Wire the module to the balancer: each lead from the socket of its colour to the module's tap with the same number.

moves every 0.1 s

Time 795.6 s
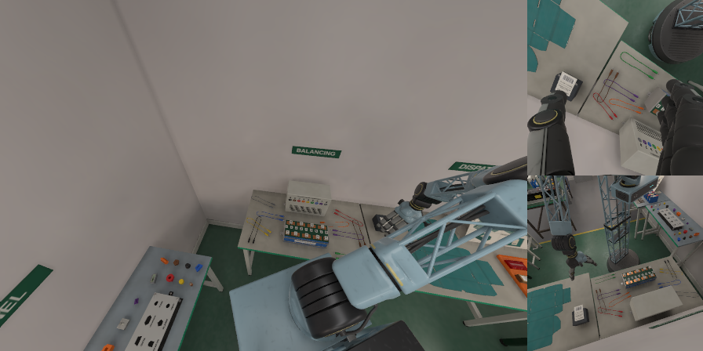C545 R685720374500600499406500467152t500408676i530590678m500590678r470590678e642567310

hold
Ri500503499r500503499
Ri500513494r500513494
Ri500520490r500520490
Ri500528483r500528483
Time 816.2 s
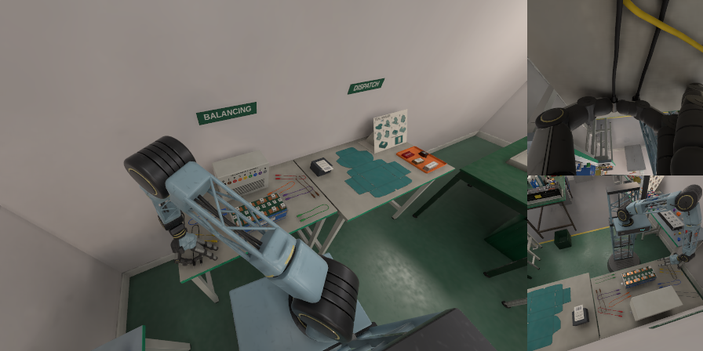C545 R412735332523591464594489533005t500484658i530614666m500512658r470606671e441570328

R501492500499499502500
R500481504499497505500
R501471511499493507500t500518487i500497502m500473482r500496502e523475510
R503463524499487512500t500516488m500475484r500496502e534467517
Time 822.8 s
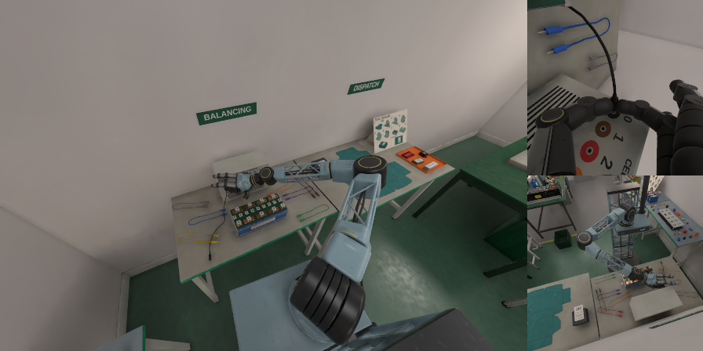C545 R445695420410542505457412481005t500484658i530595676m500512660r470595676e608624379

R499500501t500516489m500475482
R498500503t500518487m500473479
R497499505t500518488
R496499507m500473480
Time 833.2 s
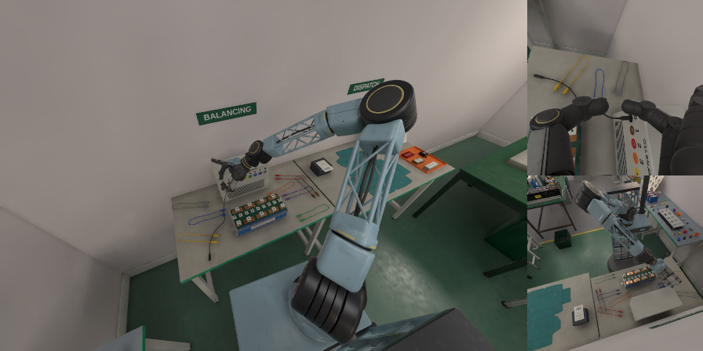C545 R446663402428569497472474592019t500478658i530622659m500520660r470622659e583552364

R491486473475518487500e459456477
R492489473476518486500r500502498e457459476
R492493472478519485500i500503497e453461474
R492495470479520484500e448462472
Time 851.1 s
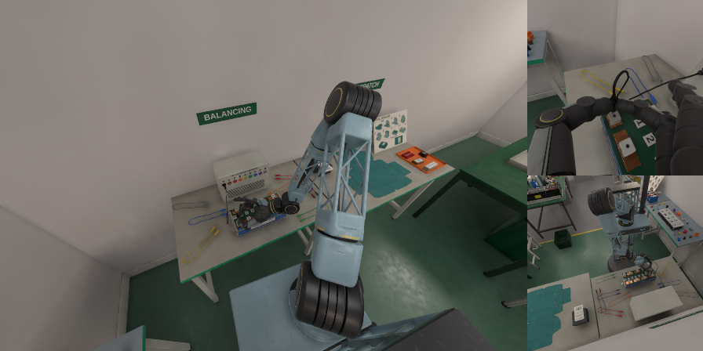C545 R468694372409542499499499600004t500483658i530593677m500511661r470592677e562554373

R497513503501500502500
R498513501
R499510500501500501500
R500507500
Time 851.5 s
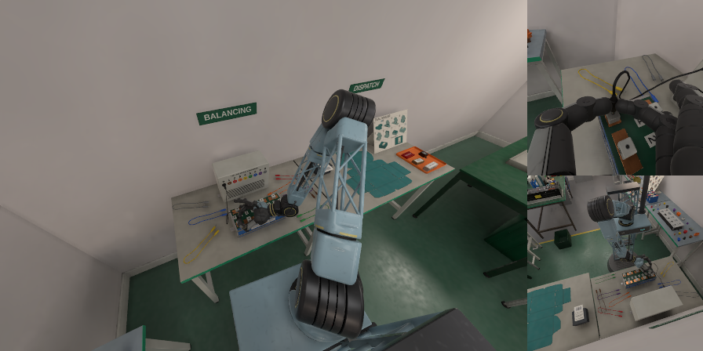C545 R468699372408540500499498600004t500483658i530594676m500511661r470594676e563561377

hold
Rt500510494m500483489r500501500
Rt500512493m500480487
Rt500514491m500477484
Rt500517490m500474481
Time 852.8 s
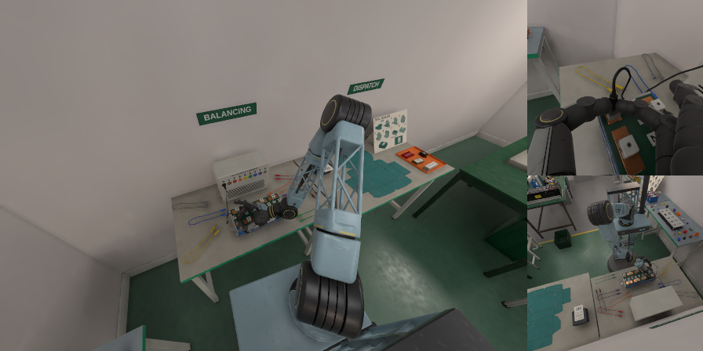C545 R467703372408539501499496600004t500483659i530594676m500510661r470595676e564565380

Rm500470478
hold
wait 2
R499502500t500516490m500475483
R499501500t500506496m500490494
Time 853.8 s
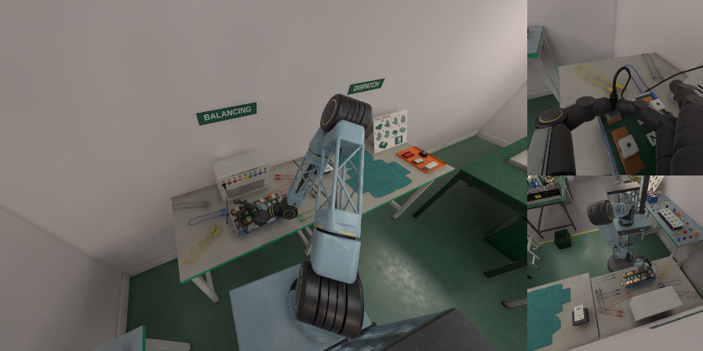C545 R467702372408540501499496600006t500482659i530594676m500511661r470595676e564565380

R498499500497500499500t500496500m500503500
R497497500497500498500t500493500i500509496m500508500r500507497
R496495499497500498500t500496499i500519489m500506499r500515492
R496495499t500499499i500520489r500517490
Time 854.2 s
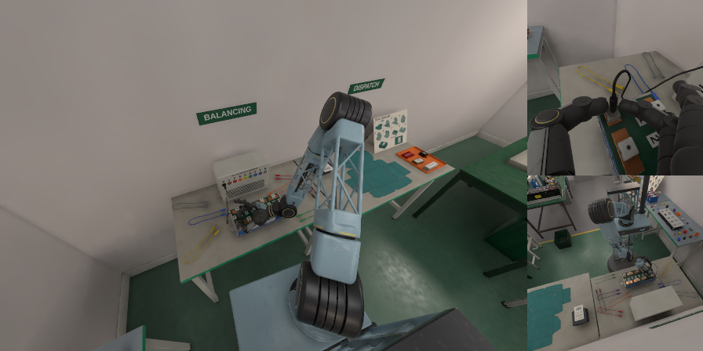C545 R467701372409542500499499600017t500477658i530602673m500517661r470601674e562562379

R498496500498500499500t500502500i500518488r500522484
Ri500513490r500515489
Rt500502500i500508493r500511491
Ri500506495r500505496
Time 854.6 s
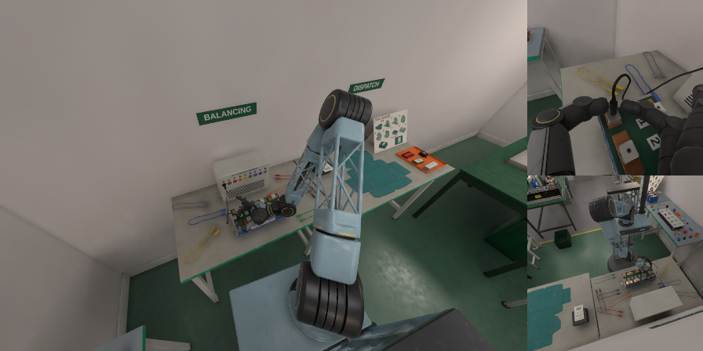C545 R466700372409542499499500600016t500479658i530621660m500518660r470622660e561561378

hold
Rt500503500m500497500
Rt500505500m500495500r500501499
Rm500495500
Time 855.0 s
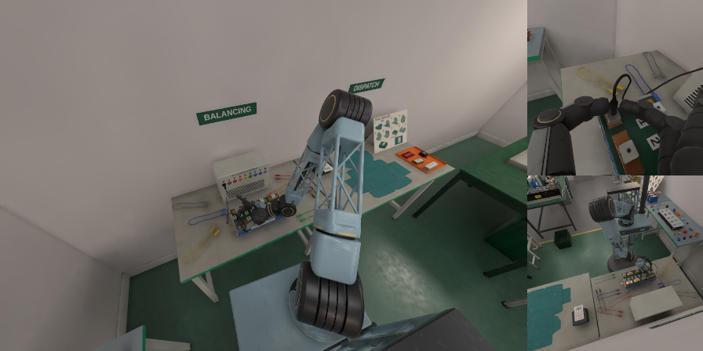C545 R466700372409542499499500600012t500481658i530625657m500516660r470624657e561561378

Rt500499500m500495500
Rt500502498m500495497r500499501
Rt500509494i500496503m500484490r500494505
Rt500517490i500493506m500476483r500493506
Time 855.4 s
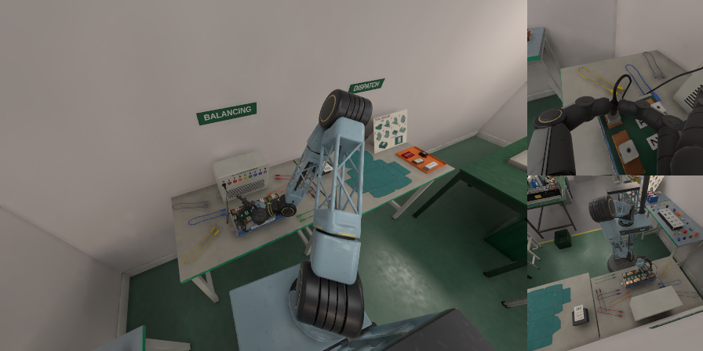C545 R466700372409542499499500600007t500482657i530624658m500512659r470623658e561561378

Rt500518489i500493506m500474482r500492506
Rt500518489i500492506m500474482r500492506
Ri500492506m500473482r500492506
Ri500492506r500492505
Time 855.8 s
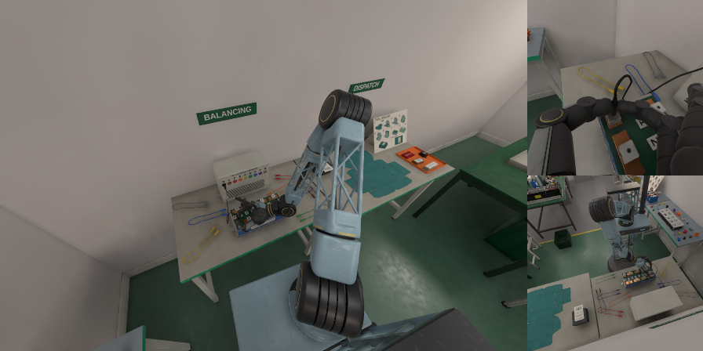C545 R466700372409542499499500600005t500484657i530614665m500512659r470613666e561561378

Ri500492505r500492505
Ri500492505r500492505
Ri500493504r500492505
R500501500i500492504r500492505
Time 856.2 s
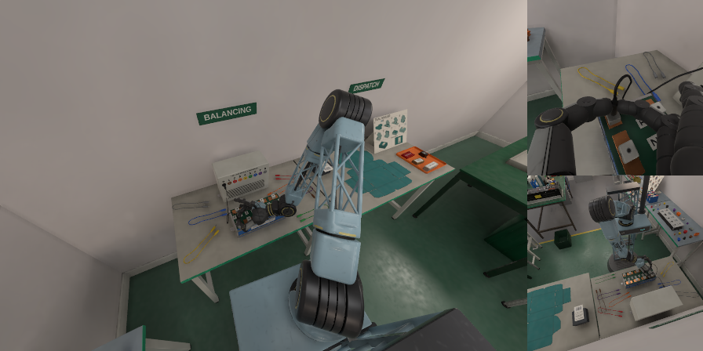C545 R466700372409542499499500600004t500484657i530605671m500512659r470604672e561561378

R500503500r500492504
R500506500i500494503
R499508500i500494502
R499512500r500497501
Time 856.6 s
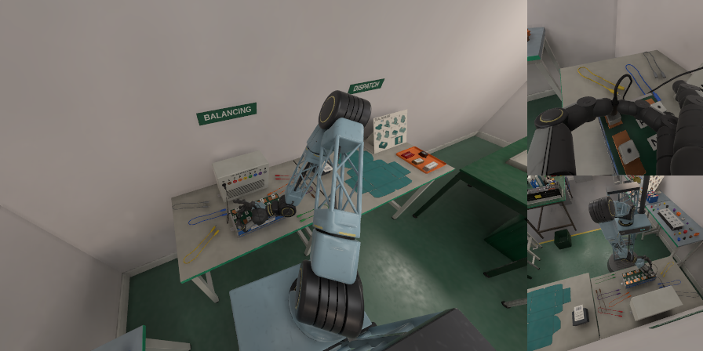C545 R466701372409542499499500600004t500484657i530597675m500512659r470597675e561562379

R499517500
R498518500
R498516501498500499500
hold
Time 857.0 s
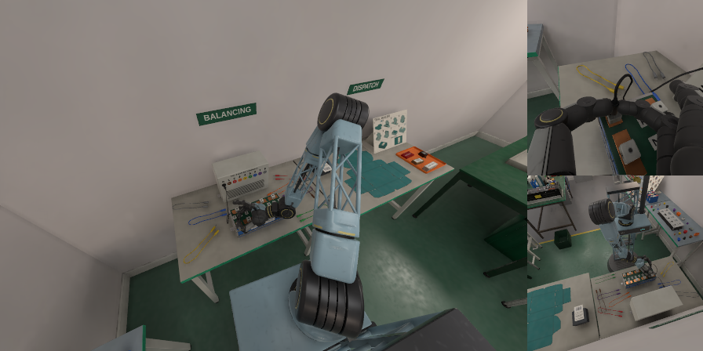C545 R465703373409542500499497600005t500485656i530594676m500512658r470597675e560564381

hold
hold
R498512501t500509496m500485493r500499501
R498509501t500501500m500499500r500501500
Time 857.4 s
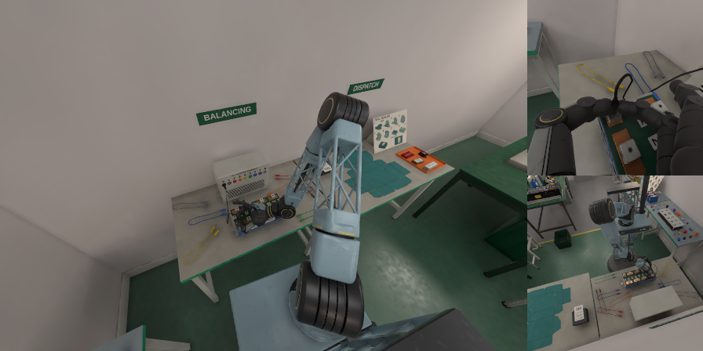C545 R465703372410543501499496600005t500484656i530594676m500513658r470597675e560563380

R498506501t500499500r500500499
R498503501m500499500r500500499
R498500501t500499500m500499500r500500499
R499498501t500499500i500502499m500501500r500501500
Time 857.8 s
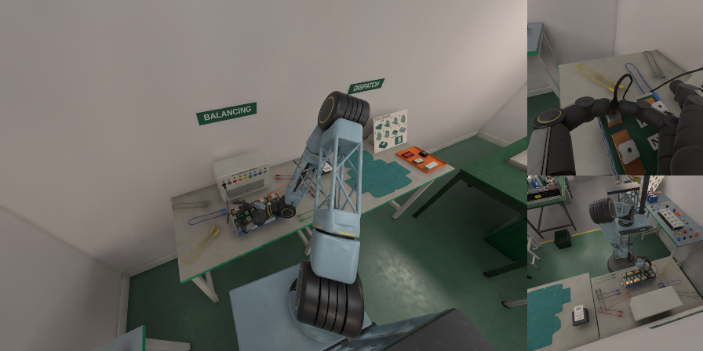C545 R466702372410543500499497600009t500482656i530594676m500514659r470597674e561562379

R503496500497500498500t500496500i500504498m500505500
R509493500498500495500t500495500m500505500r500502500
R514488498499500490500r500504499e501467476
R516483496500500486500t500499501i500511494m500502501r500513493e503456465
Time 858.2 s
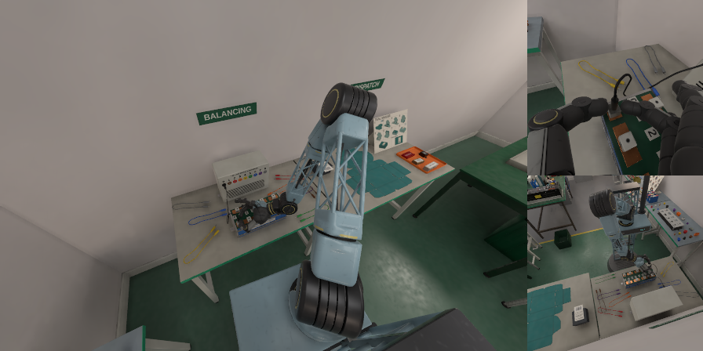C545 R470699372414551499499499600018t500478656i530598674m500519659r470601674e561555374

R514478493501499482500i500514492r500516490e501448456
R510477492502498480500i500520488m500501501r500516489e495447452
R506478492502497480500t500500501i500513492r500514490e491452452
R504479492502497482500i500509494r500510493e487458454
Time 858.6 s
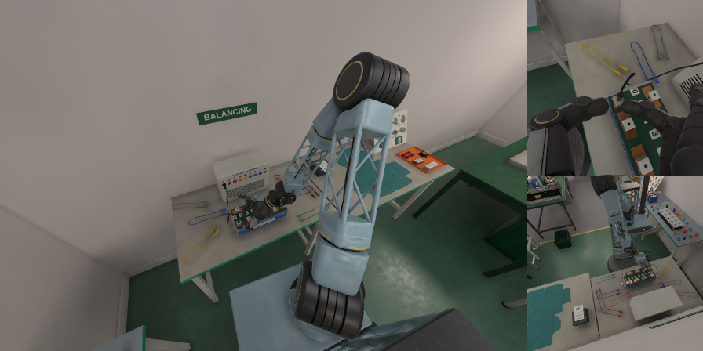C545 R474691368430572499496497600018t500478657i530618663m500519660r470620661e559535356

R504479492502498483500i500507494r500507495e477460454
R503480492502498484500i500506495e466462454
R501481493502497485500
R501481493502496486500r500501499
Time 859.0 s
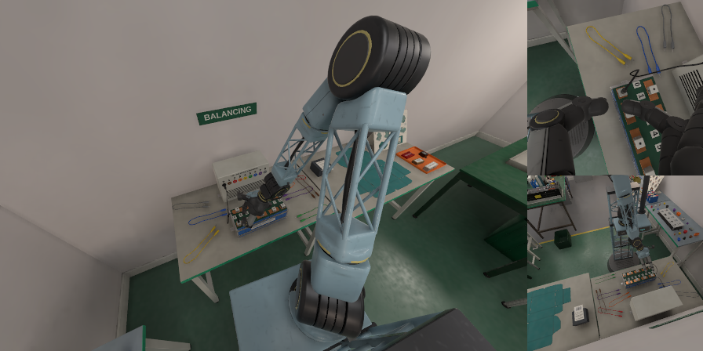C545 R476683365447585499492496600018t500478658i530624657m500519660r470624658e548520337

R502481493502497486500i500501499e461475453
R504482494501497486500e467480456
R506484496501497486500e472484460
R512488501501498487500
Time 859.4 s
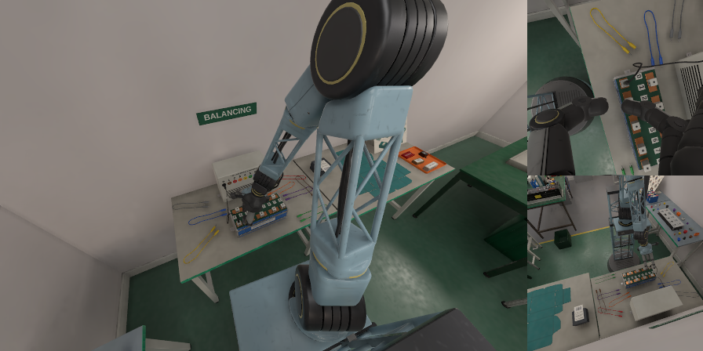C545 R478676363464593499487496599018t500478658i530624657m500519660r470625657e534511319

R520494508500499490500
R530503517499501492500
R538511525498503495500
R542516529498505497500
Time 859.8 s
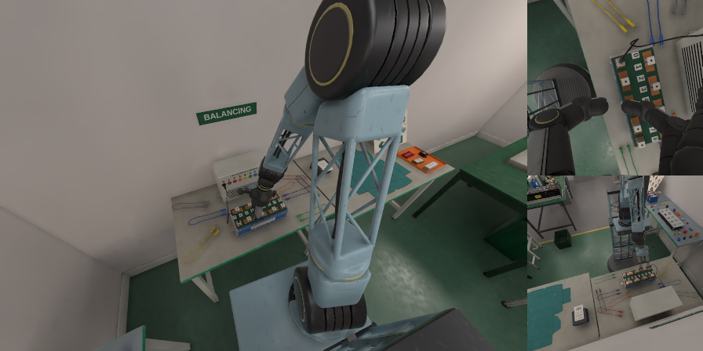C545 R491678371473596499489498599018t500478658i530624657m500519660r470625657e532511317

R544518530497506497500
R545519532497507496500
R546519533496509495500
R548520535496511495500
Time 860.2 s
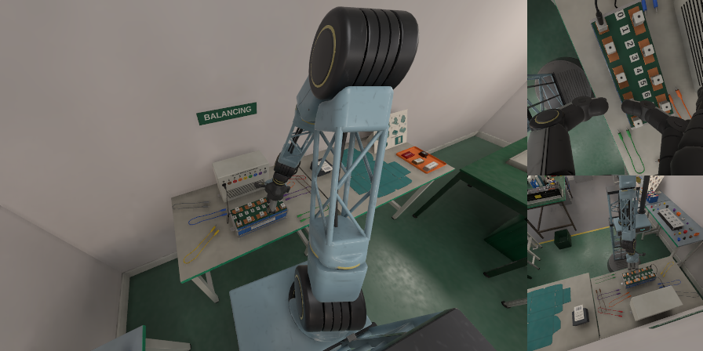C545 R509685383477597497500504600018t500478658i530624657m500519660r470625657e536516330

R551521536495512494500
R552522538495513492500
R552522538494514491500
R552521538494516489500
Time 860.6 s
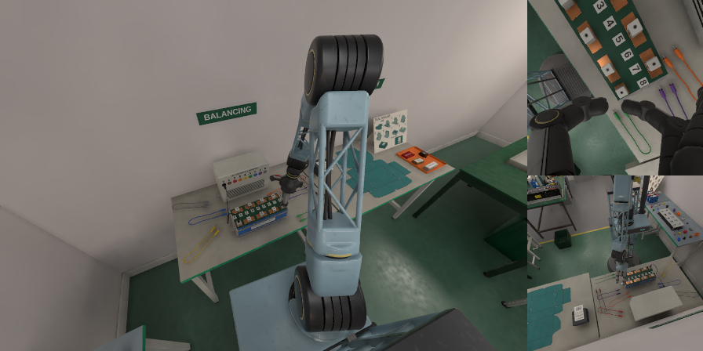C545 R530694398486599492520511597018t500478658i530624657m500519660r470625657e536524345

R553521539494517488500
R552522539495518487500
R551522539495518486500
R552522539495519484500
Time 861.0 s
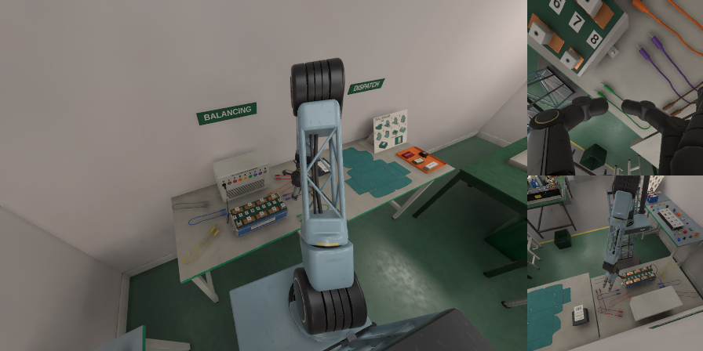C545 R552702414500599485545514588018t500478658i530624657m500519660r470625657e531537361

R551522539495519483500
R550522539496520482500
R549522538497520481500e488549536
R545523536498519481500e499548533
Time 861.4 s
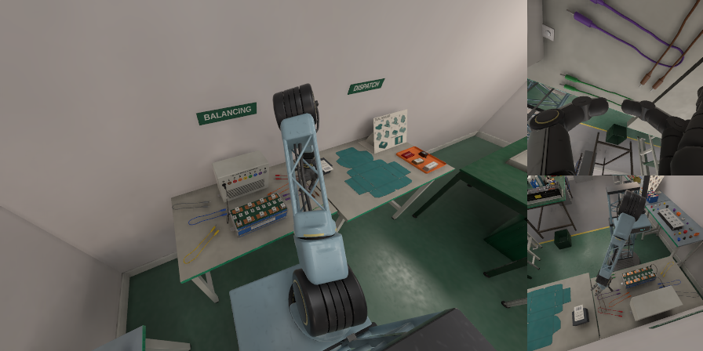C545 R573711429518595476571505571018t500478658i530624657m500519660r470625657e524556376

R540525531499517482500e498550531
R531525525499513485500
R518522516500508490500
R509516509500504494500
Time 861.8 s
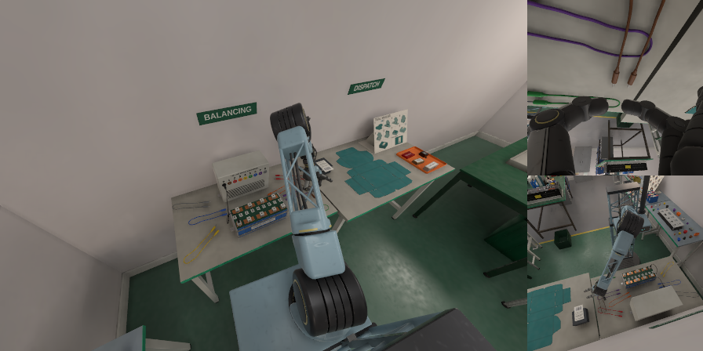C545 R585720437530591470581493558018t500478658i530625657m500519660r470625657e523575387

hold
R500502501
R499500500501500500500
hold
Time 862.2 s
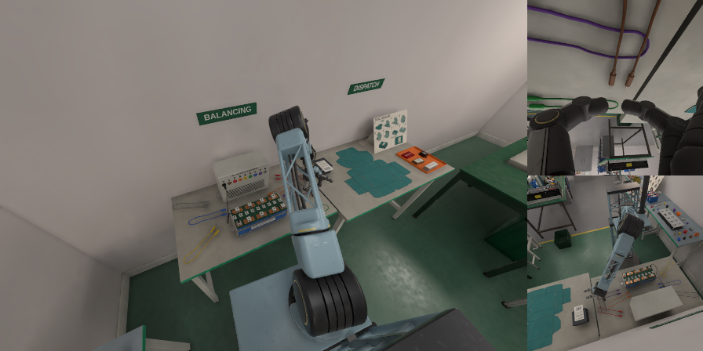C545 R585721438531590470582491557018t500478658i530625657m500519660r470625657e522578388

hold
R500506500500501500500
R501513500501504500500
R501523500501506501500
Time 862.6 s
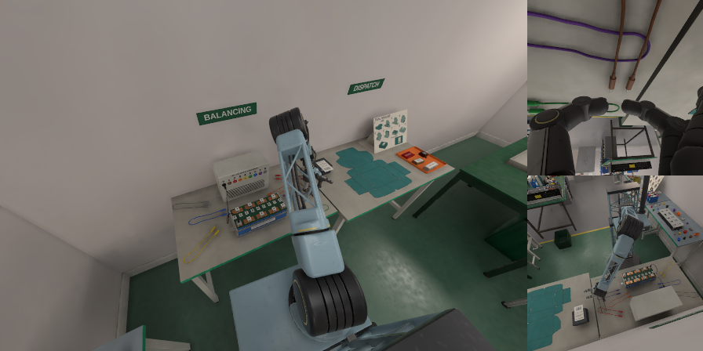C545 R586724438530590469583491554018t500478658i530625657m500519660r470625657e522580389

R501528500501507501500
R501527500501506501500
R501522500
R501514500
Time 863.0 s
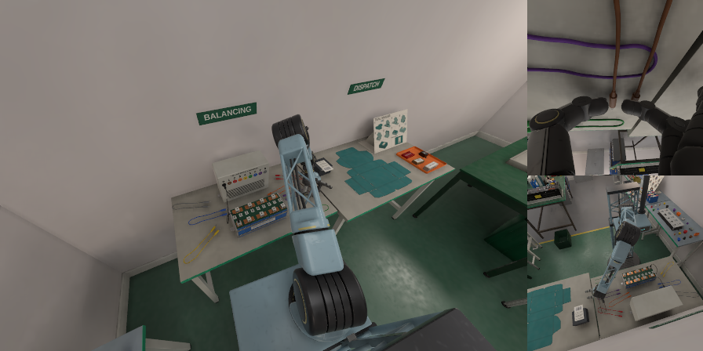C545 R586735438527591468587492549018t500478658i530625657m500519660r470625657e525587392

R500508500
R500504500
R500504500500500500500m500502502
R500503500
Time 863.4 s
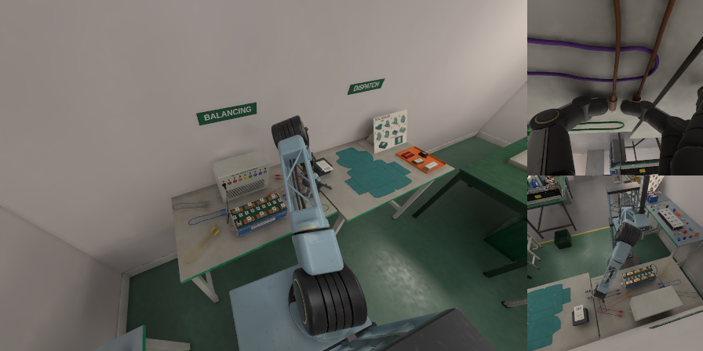C545 R586735438527591469587490548017t500478658i530625657m500518658r470625657e525589393

Rm500503503
Rm500504503
Rt500503500m500500502
Rt500505500m500497502
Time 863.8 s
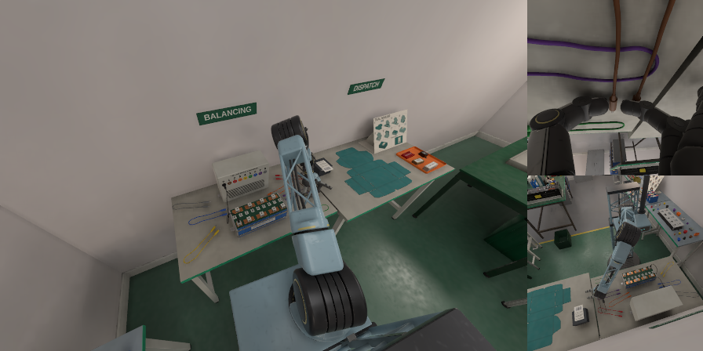C545 R586735438528591469587490548015t500479658i530625657m500517658r470625657e525589393

R500503500499500501500t500505500
Rt500504500m500497502
Rt500504500m500497501
Rm500497501
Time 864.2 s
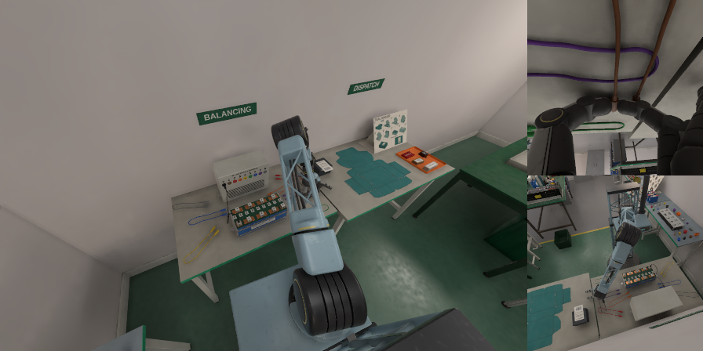C545 R586735438527591469587490548006t500484658i530625657m500512659r470625657e525589393

Rt500499500m500497501
Rt500504497i500498502m500494497r500498502
Rt500511493i500495505m500484490r500494505
Rt500518488i500493506m500475482r500493506
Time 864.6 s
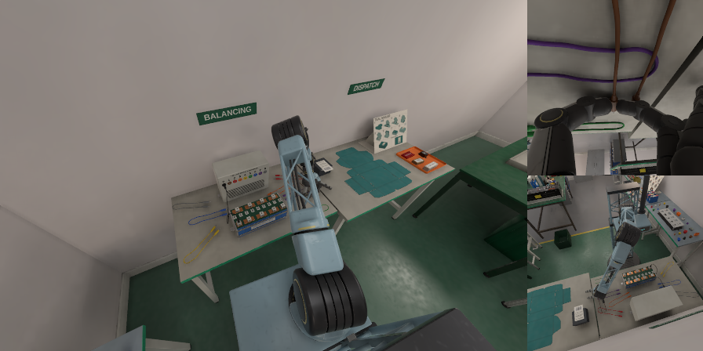C545 R586735438527591469587490548005t500483658i530622659m500511658r470621660e525589393

Ri500492506r500493506
Rt500519487i500492506m500473482r500492506
Rt500520487i500492506r500492506
Ri500492505r500492506
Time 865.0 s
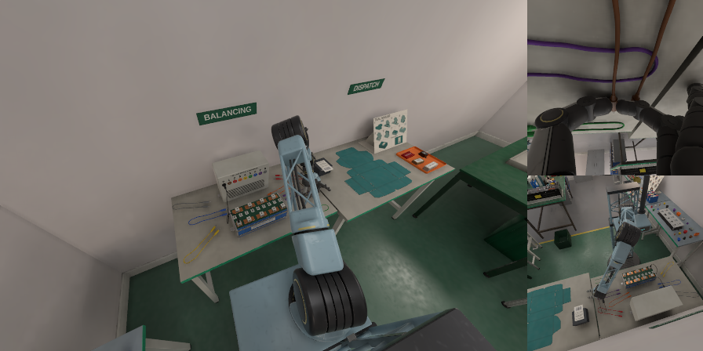C545 R586735438527591469587490548004t500484659i530615665m500511659r470612667e525589393

Ri500492505r500492505
Ri500492505r500494504
Ri500492505r500498501
R500502499r500497502
R500498498
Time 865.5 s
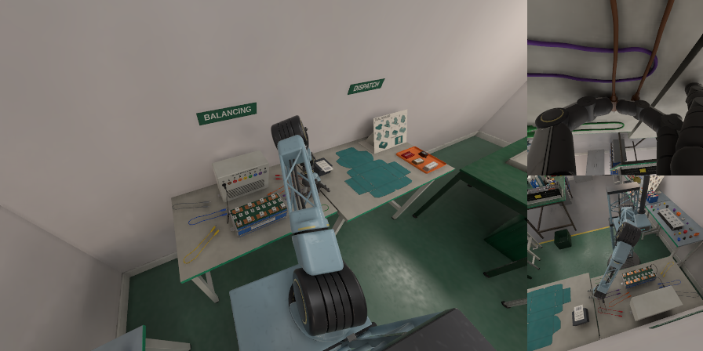C545 R586735439528591469587490548004t500484659i530612666m500511659r470606671e525589393

R499492498499499502500
R497483497499496504500i500492505r500499500
R495474496499493507500t500519487i500492505m500474482
R491465494499488510500t500515489i500492505m500478486r500499500
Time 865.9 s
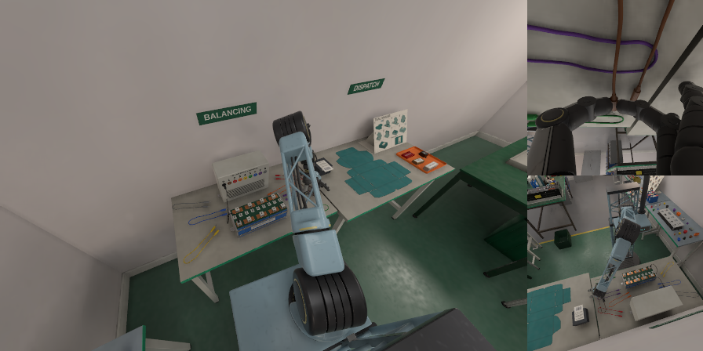C545 R585729437525592470585494553004t500484659i530604671m500512659r470603673e526582390

R487458492500484514500t500517488i500491504m500476484r500496502
R484454491500479518500t500518487m500474482r500495502
R483452489500476521500t500519486i500496502m500473481
R481451488501474523500i500498501r500497501
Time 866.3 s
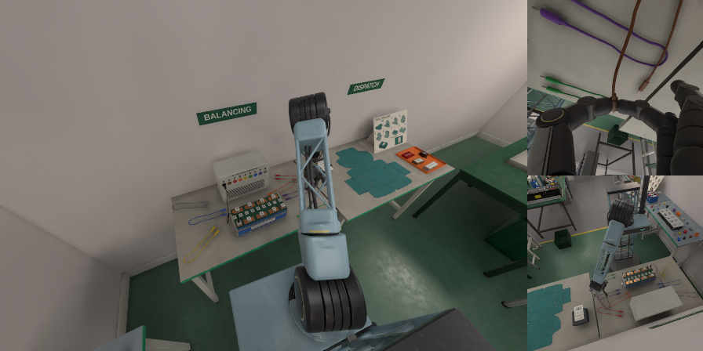C545 R578712434511596475566511574004t500484659i530596676m500512659r470598675e538561380

R479450487502473523500r500496501
R478449487504472523500
R478450488506471523500
R479450487508471523500
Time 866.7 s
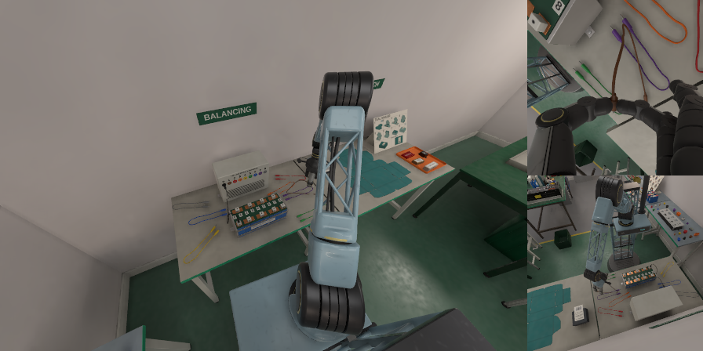C545 R569692429490598481527521594004t500484659i530594676m500512659r470594676e554542365

R479451487509472522500
R476453488510472522500
R472457489511473521500
R468463489513473521500
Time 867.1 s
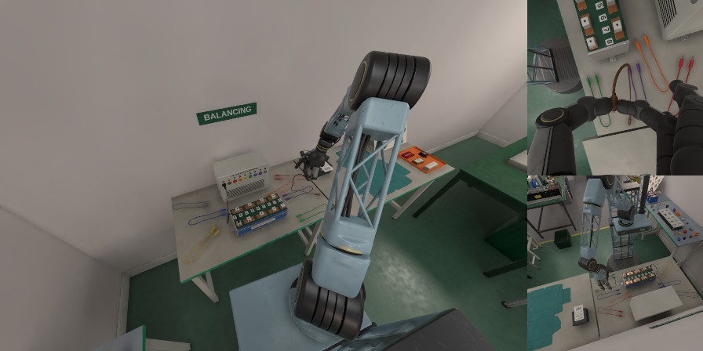C545 R559673424469594487484509598004t500484659i530594676m500512659r470594676e566531349

R462469490515474520500
R456476490517474520500
R452482491519475520500
R449487491520475520500
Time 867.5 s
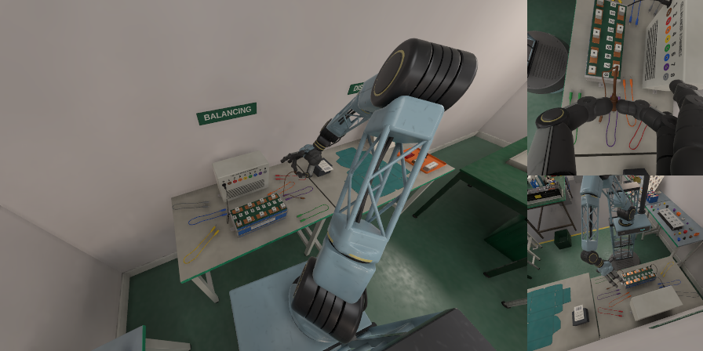C545 R542663420449586493451478584004t500484659i530594676m500512659r470594676e573527340

R448492492521476519500
R447498491523478518500
R447502490525479518500
R447506489526480517500
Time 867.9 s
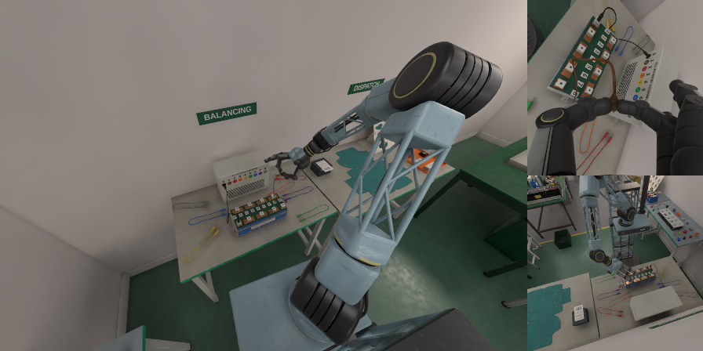C545 R520661416431573498438442553004t500484659i530594676m500512659r470594676e583530338

R448510490526482516500e542529511
R450512490525484515500e544537515
R454513490524486514500e542542518
R458515492521489512500e538545520
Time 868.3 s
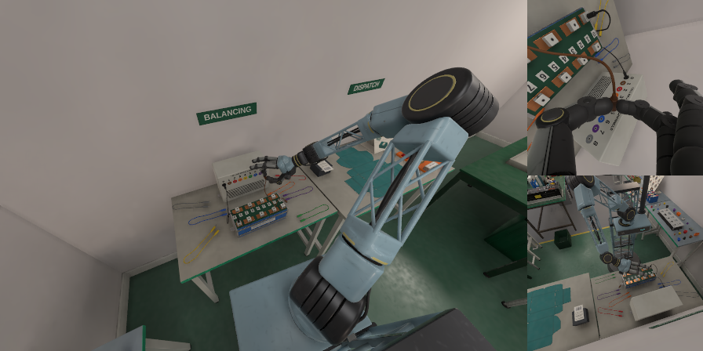C545 R500665413418557502443419513004t500484659i530594676m500512659r470594676e599542343

R461518493517492510500e535548523
R463521494515493508500
R463525494512494507500
R462530494510496505500
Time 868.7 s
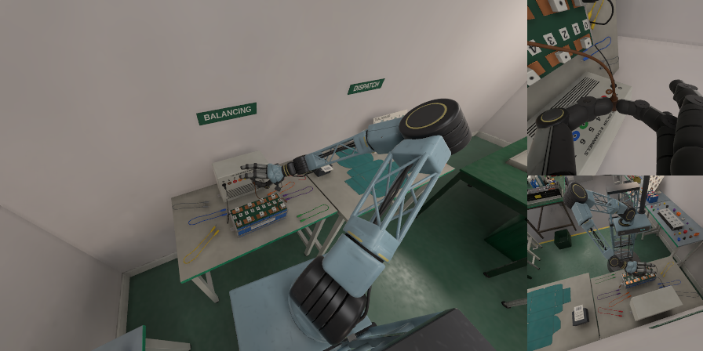C545 R485672410412547504453412489004t500484659i530594676m500512659r470594676e611562353

R460534495507497504500
R458538495505498503500
R457540498
R460536502
